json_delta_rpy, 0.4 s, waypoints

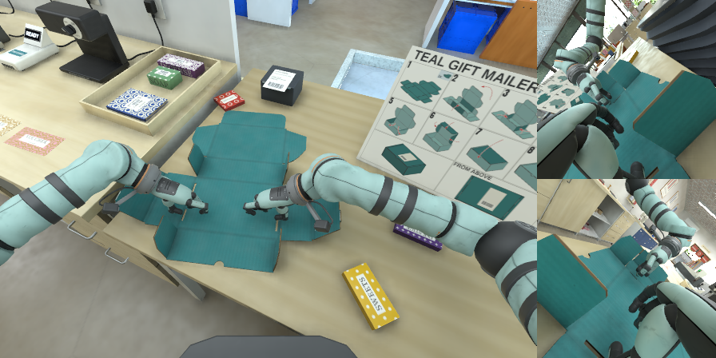R 431 10 22, 2 18 -98, 12 98 18, 28, tips 13 11 91, 13 67 92, 5 36 63. L 439 181 23, -2 -17 -98, 12 98 -18, 28, tips 13 -12 91, 13 -68 91, 5 -37 63. Base. Head 0 45. Camera 147 1 545, 60 0 -80, 0 -100 0

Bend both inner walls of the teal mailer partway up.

{"right": {"position": {"x": 0.2, "y": -3.0, "z": -6.7}, "rotation": {"roll": -0.1, "pitch": -0.1, "yaw": 0.0}, "thumb": {"thumb_x": 0.0, "thumb_y": -0.1, "thumb_z": 0.0}, "index": {"index_x": 0.1, "index_y": 0.0, "index_z": 0.0}, "middle": {"middle_x": 0.0, "middle_y": 0.1, "middle_z": 0.2}}, "left": {"position": {"x": -1.1, "y": -3.6, "z": -7.5}, "rotation": {"roll": 0.1, "pitch": -0.1, "yaw": 0.0}, "thumb": {"thumb_x": -0.1, "thumb_y": 0.2, "thumb_z": 0.0}, "index": {"index_x": 0.5, "index_y": -0.3, "index_z": 0.8}, "middle": {"middle_x": 0.0, "middle_y": 0.3, "middle_z": 0.4}}, "base": {"forward": 0.1, "left": 0.0, "turn_left": 0.0}}
